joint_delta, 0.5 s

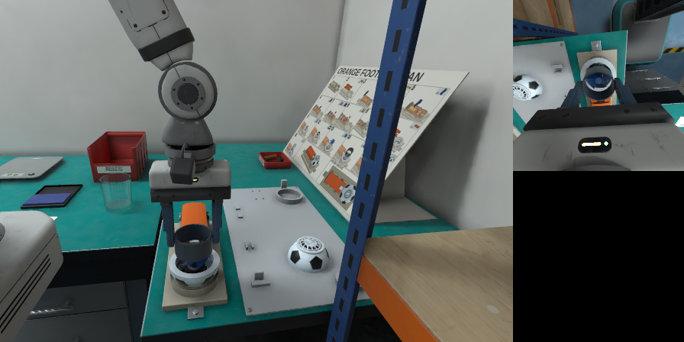R joints 90 17 137 0 26 -90, 59 -352 97, 0 0 -100, 0 100 0, 58. Torso joints 496. Base. Camera -334 -360 359, 91 -20 -36, -20 -98 5

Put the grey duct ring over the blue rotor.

R499518502500480501491 B500500500
